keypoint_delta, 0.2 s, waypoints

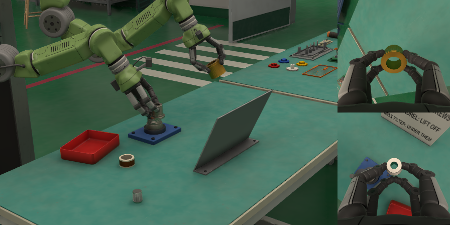R -71 577 1572, 54 84 -3, -6 1 -100, 24, tips 19 -18 145, 18 21 146, -18 5 145, -18 -4 145. L 133 524 1842, 49 87 -8, -86 47 -21, 36, tips 19 26 145, 18 -26 146, -18 -26 146, -18 26 146. Base. Camera 700, -1 35 94, 100 3 0

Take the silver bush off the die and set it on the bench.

R514560431502498464495498495t500532483i500455472m500461468r500539468 L500499500512493504486507498t498469486i506545475m506545475r506455475 B500500500
